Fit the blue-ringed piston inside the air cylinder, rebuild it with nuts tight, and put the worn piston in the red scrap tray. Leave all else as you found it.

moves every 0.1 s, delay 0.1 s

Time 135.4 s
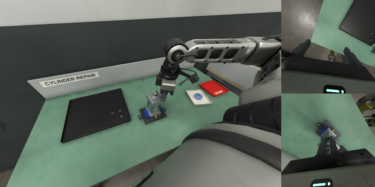C546 R527583324500600500491500400012e599526315 L399559268500600500583500555110e393488198 E467545

R500500503500447500500
R500500502500467500500
R500500501500492500510
R501500500500521500508
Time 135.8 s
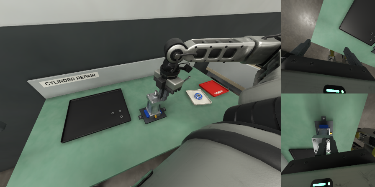C546 R527583325500600499558500418012e599525315 L399559268500600500583500555110e393488198 E467545

R501500499500544500500
R500500497500555499500
R500500497500557499500
R500500498500556500500e500498499
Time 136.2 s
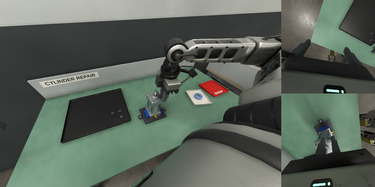C546 R527583325499600500520500402020e599526315 L399559268500600500583500555110e393488198 E467545

R500500498500556500500
R498500498500557500500
R498500498500557500500
R498500499500556500500
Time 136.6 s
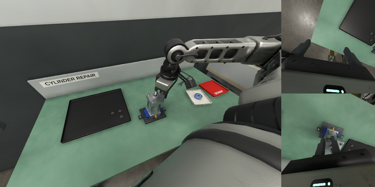C546 R527584323500600500432500427020e598526315 L399559268500600500583500555110e393488198 E467545

R498500499500552500500e499496501
R498500499500533500500
R499500500500509500480
R501500500500479500500
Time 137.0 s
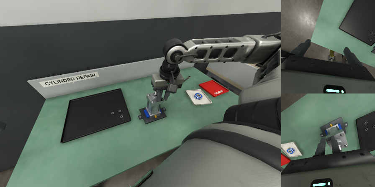C546 R526583323500600500401500484020e598524316 L399559268500600500583500555110e393488198 E467545

R502500501500456500500
R503500501500446500500
R502500502500444500500
R502500502500443500500
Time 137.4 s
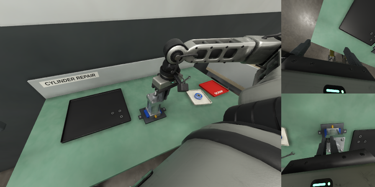C546 R526583323500600500414500448014e598525316 L399559268500600500583500555110e393488198 E467545

R502500502500443500500
R501500503500444500500e500496499
R501500503500444500500
R500500503500443500500
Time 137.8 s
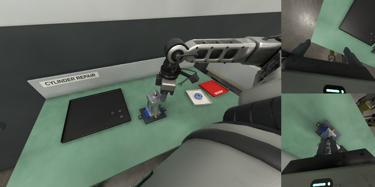C546 R527583324500600500491500400013e599525315 L399559268500600500583500555110e393488198 E467545

R500500503500447500510
R499500501500467500508
R499500500500488500500
hold
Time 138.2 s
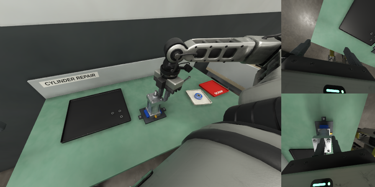C546 R527583325500600500558500418021e598525315 L399559268500600500583500555110e393488198 E467545

hold
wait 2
R501500499500523500500
R501500498500546500500
R501500498500556500500
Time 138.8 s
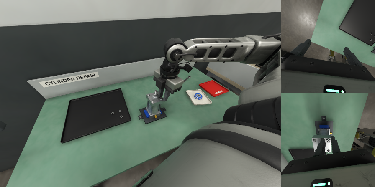C546 R527583325500600500548500412021e598525315 L399559268500600500583500555110e393488198 E467545

R500500498500557500500
R499500497500556500500e499497500
R499500497500556499500
R499500498500557500500
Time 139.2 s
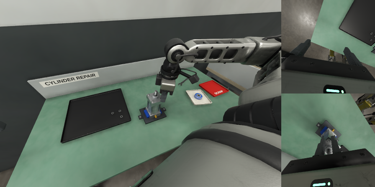C546 R527584324500600500468500405021e599526315 L399559268500600500583500555110e393488198 E467545

R499500499500557500500
R498500499500556500500
R497500499500552500500
R498500499500533500500
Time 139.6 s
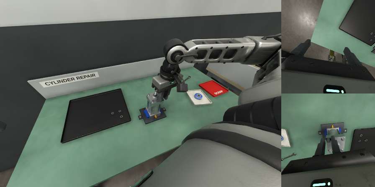C546 R526584323500600500408500461021e598526316 L399560268500600500583500555110e393488198 E467545

R500500500500509500480
R501500501500479500500e500497499
R502500501500456500500
R502500501500446500500
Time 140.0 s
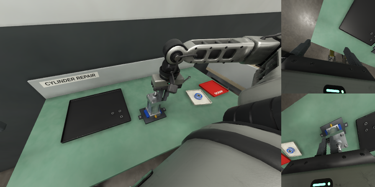C546 R526584323500600500401500483013e598525316 L399560268500600500583500555110e393488198 E467545

R502500502500444500500
R502500502500443500500
R501500502500443500500
R501500503500443500500e500498499
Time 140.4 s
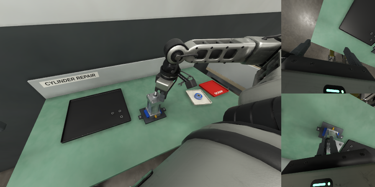C546 R527583323500600500443500418012e599526315 L399559268500600500583500555110e393488198 E467545

R500500503500444500500
R500500503500444500500
R499500502500447500500
R499500501500466500500
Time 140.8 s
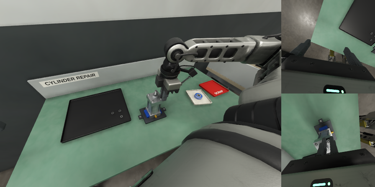C546 R527583325500600500533500405012e598525315 L399559268500600500583500555110e393488198 E467545

R500500500500491500510
R500500499500521500508
R501500498500545500500
R501500498500555500500e500499499
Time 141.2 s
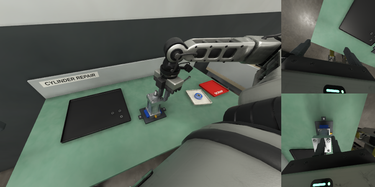C546 R527583325500600500548500412021e598526316 L399559268500600500583500555110e393488198 E467545

R500500498500556500500
R499500498500556500500
R499500497500557500500
R499500498500557500500e500497500
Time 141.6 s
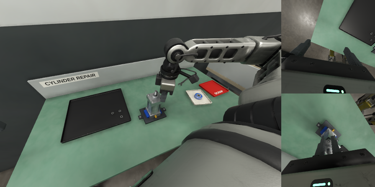C546 R527583324500600500468500405020e599526315 L399559268500600500583500555110e393488198 E467545

R499500498500556500500
R498500499500556500500
R498500499500553500500
R498500500500534500500
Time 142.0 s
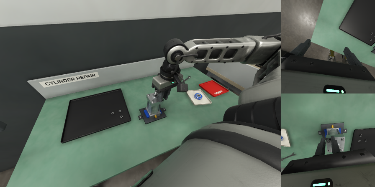C546 R526583323500600500408500460020e598525316 L399560268500600500583500555110e393488198 E467545

R499500500500509500480
R501500501500479500500
R502500501500455500500
R502500501500445500500e502500498
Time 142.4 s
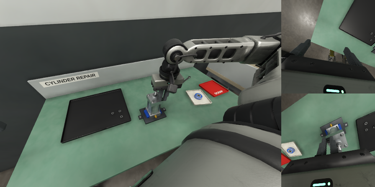C546 R526583323500600500403500476012e598525316 L399560268500600500583500555110e393488198 E467545

R502500502500444500500
R502500502500444500500
R501500502500443500500
R501500503500443500500
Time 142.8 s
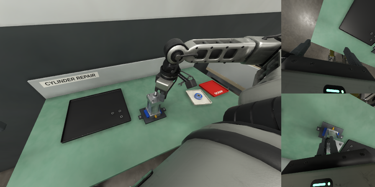C546 R527583324500600500451500413012e599526315 L399560268500600500583500555110e393488198 E467545

R500500503500444500500e499497500
R500500503500444500500
R499500502500447500500
R500500502500466500500
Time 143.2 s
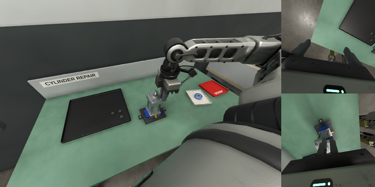C546 R527583325500600500532500405012e599525315 L399559268500600500583500555110e393488198 E467545

R500500501500491500510
R501500499500522500508
R501500498500545500500
R501500498500554500500
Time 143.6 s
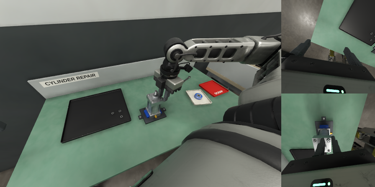C546 R527583325500600500547500412022e599526315 L399559268500600500583500555110e393488198 E467545

R500500497500556500500e500498499
R499500497500557500500
R499500498500557500500
R499500498500556500500
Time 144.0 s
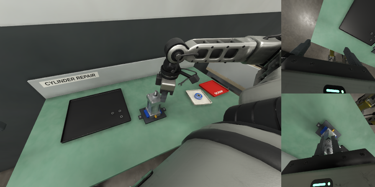C546 R527583324500600500478500403022e599525315 L399559268500600500583500555110e393488198 E467545

R498500498500556500500
R498500499500556500500e496496502
R498500500500553500480
R499500500500534500500
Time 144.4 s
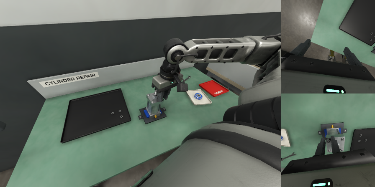C546 R526583323500600500408500460020e598525316 L399559268500600500583500555110e393488198 E467545

R500500500
hold
hold
hold
R501500500500477500500
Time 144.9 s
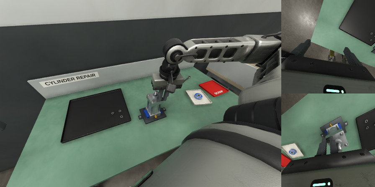C546 R526583323500600500401500489012e598525316 L399559268500600500583500555110e393488198 E467545

R502500501500454500500
R502500501500445500500
R502500501500444500500
R502500502500443500500e501498498
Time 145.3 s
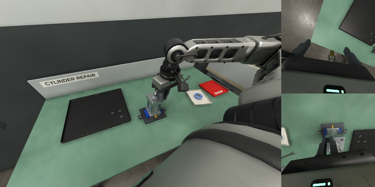C546 R526583323500600500420500440012e598526316 L399559268500600500583500555110e393488198 E467545

R502500502500443500500
R501500502500444500500
R501500503500444500500
R500500503500443500500
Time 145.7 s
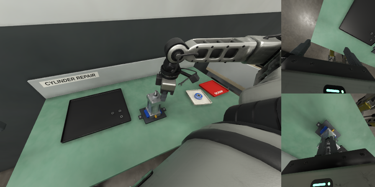C546 R527583324500600500491500400012e599525315 L399559268500600500583500555110e393488198 E467545

R500500502501447500500
R500500502501467500500
R500500501500492500510
R501500500500521500508
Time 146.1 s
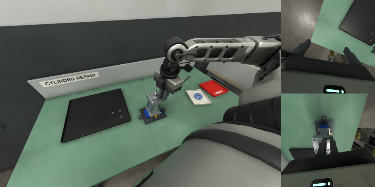C546 R527583325500600500555500417012e599526315 L399559268500600500583500555110e393488198 E467545

R501500498500544500500e499497499
R501500497500555500500
R500499497500556500500
R500500498500556500500
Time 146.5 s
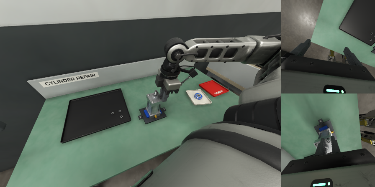C546 R527583324500600500509500400020e599525315 L399559268500600500583500555110e393488198 E467545

R499500498500557500500
R498500498500557500500
R498500498500556500500e496497502
R498500499499556500500
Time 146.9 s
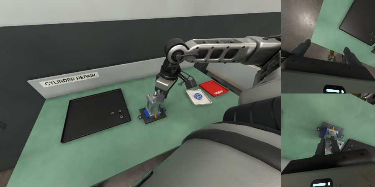C546 R527583323500600500440500420020e599526315 L399559268500600500583500555110e393488198 E467545

R498500499500553500500
R499500500500534500500
R500500500500509500480
R501500500500479500500
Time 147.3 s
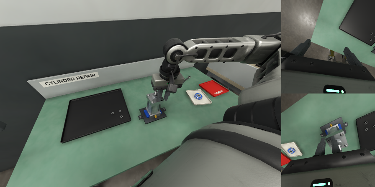C546 R526583323500600500401500488020e598525316 L399559268500600500583500555110e393488198 E467545

R502500501500455500500
R502500501500445500500e501497498
R502500501500444500500
R502500502500443500500
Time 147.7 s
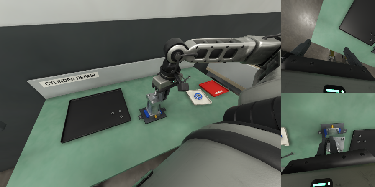C546 R526583323500600500414500448012e598525316 L399559268500600500583500555110e393488198 E467545

R502500502500443500500
R501500502500444500500
R501500503500444500500
R500500503501443500500
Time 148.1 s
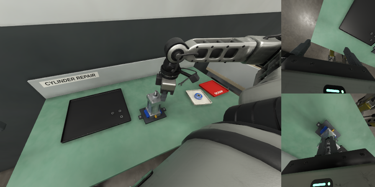C546 R527583324500600500491500400012e599525315 L399559268500600500583500555110e393488198 E467545

R500500502501447500500
R500500502500467500500
R500500501500492500510
R501500500500521500508e500497499
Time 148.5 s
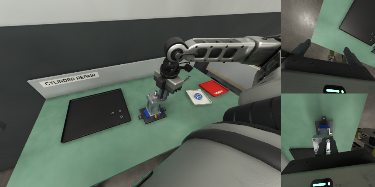C546 R527583325500600500558500418012e599526315 L399559268500600500583500555110e393488198 E467545

R501500498500544500500
R500500497500555500500
R500500497500556500500
R500500498500556500500
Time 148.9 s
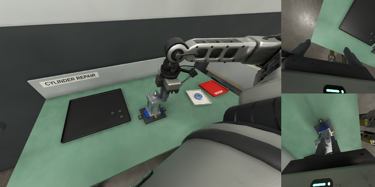C546 R527583324500600500509500400020e599526315 L399560268500600500583500555110e393488198 E467545

R499500498500557500500
R499500498500557500500e497497501
R498500498500556500500
R498500499500556500500
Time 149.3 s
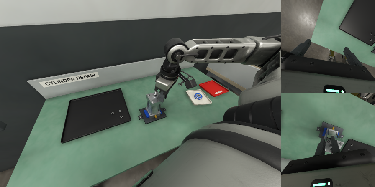C546 R527583323500600500432500427020e599526315 L399560268500600500583500555110e393488198 E467545

R498500499499553500500
R499500500499534500500
R500500500500509500480
R501500500500478500500
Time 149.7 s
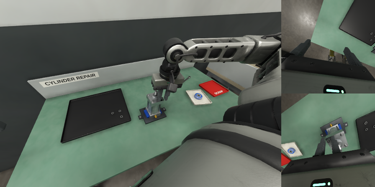C546 R526583323500600500401500488020e598525316 L399559268500600500583500555110e393488198 E467545

R502500501500455500500e502498498
R502500501500445500500
R502500502501444500500
R502500502500444500500
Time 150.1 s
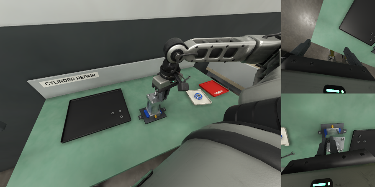C546 R526583323500600500415500448012e598525316 L399559268500600500583500555110e393488198 E467545

R502500502500444500500
R501500502500443500500
R501500503500443500500
R500500503500444500500e500497500
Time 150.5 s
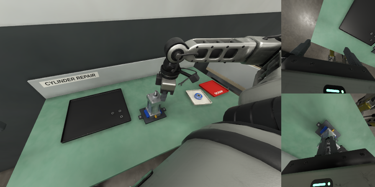C546 R527583324500600500492500400012e599526315 L399559268500600500583500555110e393488198 E467545

R500500502501448500510
R500500502501467500508
R500500501500487500500
hold
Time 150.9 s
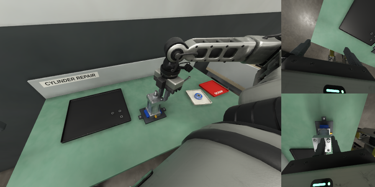C546 R527583325500600500557500418020e599525315 L399559268500600500583500555110e393488198 E467545

hold
hold
R500500499500524500500
R501500498500547500500
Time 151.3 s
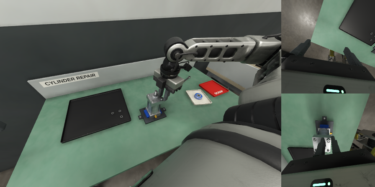C546 R527583325500600500556500417020e598525315 L399559268500600500583500555110e393488198 E467545

R501500497500556500500
R500500497500556500500
R499501497500557500500e500497500
R499500498500557500500
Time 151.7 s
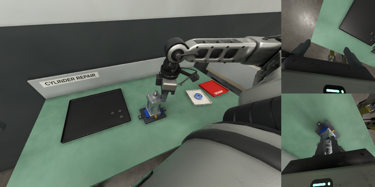C546 R527583324500600500488500401020e599526315 L399559268500600500583500555110e393488198 E467545

R499499498500556500500
R498500498499556500500
R498500499499557500500
R498500500500553500500
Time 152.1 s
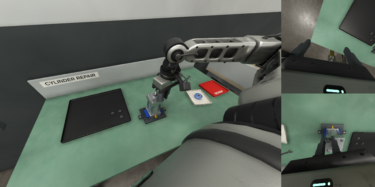C546 R526583323500600500413500451020e598525316 L399559268500600500583500555110e393488198 E467545

R499500500500533500500e500496500
R500501500500508500480
R501500500500479500500
R502500500500456500500
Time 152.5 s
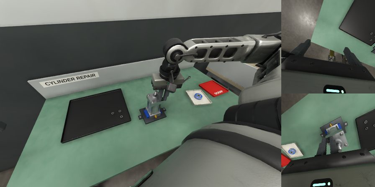C546 R526583323500600500401500483012e598525316 L399560268500600500583500555110e393488198 E467545

R502500501500445500500
R502500501500443500500
R502500502500444500500
R501500502500444500500
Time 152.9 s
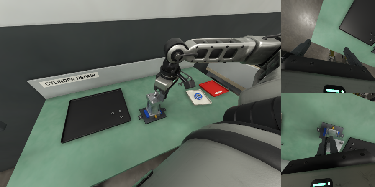C546 R527583323500600500443500418012e598526315 L399560268500600500583500555110e393488198 E467545

R501500502500443500500e501498499
R500500502500443500500
R500500502500444500500
R499500502500448500500
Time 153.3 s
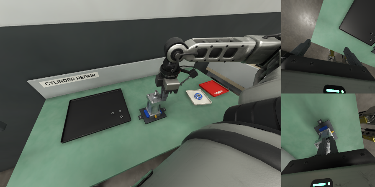C546 R527583324500600500523500403012e598525315 L399560268500600500583500555110e393488198 E467545

R500500501500467500500
R500500500500491500510
R501500499500521500508
R501500498500544500500
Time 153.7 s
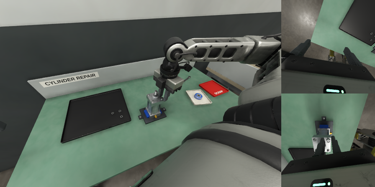C546 R527583325500600500557500418022e598526316 L399559268500600500583500555110e393488198 E467545

R500500498500554500500e501498499
R500500498500556500500
R499500498500557500500
R499500498500557500500
